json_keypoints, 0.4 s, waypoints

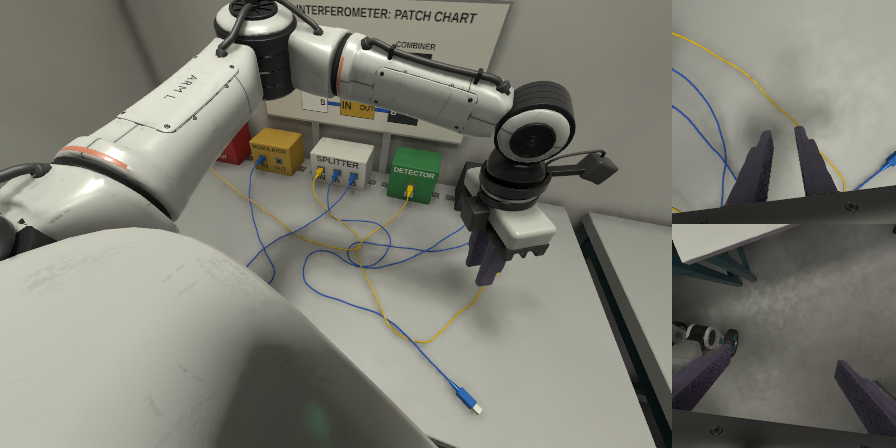R 283 -542 233, 0 0 -100, 0 -100 0, 128. L 485 77 80, 14 -11 -98, -65 -76 -1, 27. Base. Head 45 45. Camera 127 58 454, 50 50 -71, 71 -71 0
{"right": {"points": [282.9, -542.5, 353.4, 282.9, -468.4, 233.4, 282.9, -616.4, 233.3]}, "left": {"points": [467.6, 90.0, 198.2, 469.3, 59.1, 79.8, 500.0, 95.1, 80.3]}, "base": [0.0, 0.0, 0.000], "head": [0.787, 0.787]}

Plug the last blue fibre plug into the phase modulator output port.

{"right": {"points": [282.9, -542.5, 353.3, 282.9, -468.5, 233.3, 282.9, -616.5, 233.3]}, "left": {"points": [371.8, 32.7, 188.2, 349.7, 18.8, 68.7, 396.5, 26.4, 68.6]}, "base": [-0.1, 0.0, 0.000]}
